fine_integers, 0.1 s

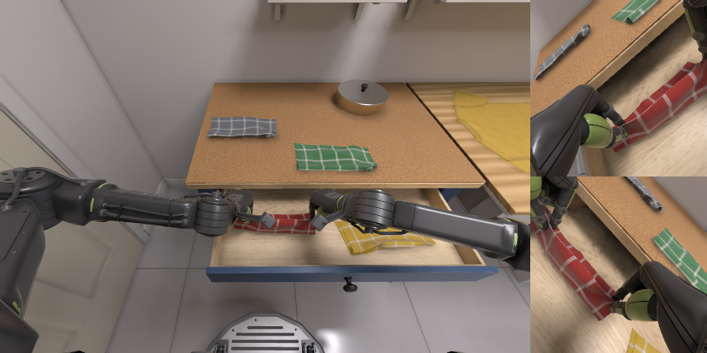R 406 -140 753, -3 8 -100, 94 35 0, 0, tips 14 41 126, 17 55 127, 7 45 63, -10 43 56, -22 42 51. L 412 47 749, 1 -9 -100, -98 19 -3, 0, tips 14 -39 125, 16 -53 126, 7 -45 63, -10 -43 56, -22 -42 51. Base. Head 0 50. Camera 99 -1 1307, 64 0 -77, 0 -100 0
40592,-13965,75333,-17523,-25230,-697,0,1371,4114,12569,1680,5543,12672,665,4506,6287,-1012,4290,5615,-2163,4154,5121,41234,4726,74856,19716,-23817,1246,0,1381,-3922,12524,1627,-5301,12603,667,-4499,6259,-1010,-4318,5582,-2191,-4186,5085,0,0,0,10,8733

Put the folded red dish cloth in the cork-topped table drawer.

39467,-13905,74427,-17295,-25369,-686,0,1624,5870,11972,1924,3883,12072,666,4515,6289,-1024,4319,5589,-2122,4153,5124,40207,4787,74058,19678,-23823,1204,0,1580,-5419,12041,1840,-3850,12084,669,-4476,6318,-1022,-4346,5562,-2155,-4185,5086,0,-2,0,17,8733
